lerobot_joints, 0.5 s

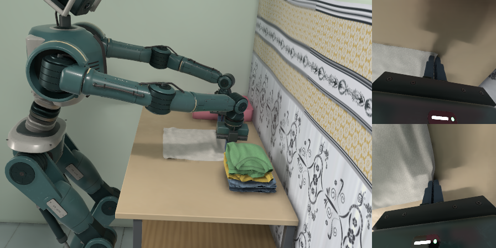R joints 77 3 -85 32 -93 79 -59, 615 -69 15, -2 13 -99, 100 -5 -3, 2. L joints 81 13 -98 37 96 -78 -70, 621 173 13, -3 -3 -100, 100 -5 -3, 4. Torso joints 341. Base. Camera 341 -1385 646, 8 93 -37, 100 -6 6
{"right_j1.pos": 77.3, "right_j2.pos": 2.9, "right_j3.pos": -85.3, "right_j4.pos": 32.1, "right_j5.pos": -92.8, "right_j6.pos": 79.0, "right_j7.pos": -58.8, "right_grip.pos": 2, "left_j1.pos": 81.3, "left_j2.pos": 13.4, "left_j3.pos": -98.2, "left_j4.pos": 37.1, "left_j5.pos": 95.6, "left_j6.pos": -78.0, "left_j7.pos": -69.6, "left_grip.pos": 4, "t1.pos": 340.9, "forward.pos": 0.0, "left.pos": 0.0, "turn_left.pos": 0.0}

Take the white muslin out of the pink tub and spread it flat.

{"right_j1.pos": 78.5, "right_j2.pos": 7.9, "right_j3.pos": -86.0, "right_j4.pos": 43.5, "right_j5.pos": -94.1, "right_j6.pos": 78.9, "right_j7.pos": -52.3, "right_grip.pos": 0, "left_j1.pos": 83.8, "left_j2.pos": 18.3, "left_j3.pos": -99.6, "left_j4.pos": 48.1, "left_j5.pos": 94.7, "left_j6.pos": -76.6, "left_j7.pos": -63.5, "left_grip.pos": 6, "t1.pos": 339.9, "forward.pos": 0.0, "left.pos": -0.1, "turn_left.pos": 0.0}
